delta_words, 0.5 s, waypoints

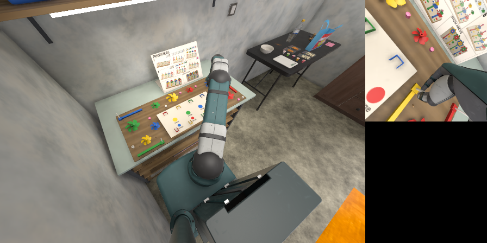R 244 683 776, 41 85 -33, -49 51 71, 0, tips 15 35 124, 16 56 125, 6 44 72. Base. Camera 752, 0 84 55, 100 0 0

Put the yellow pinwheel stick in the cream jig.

R up 19 tipaway 1 close 1t500503499i500497499m500500499
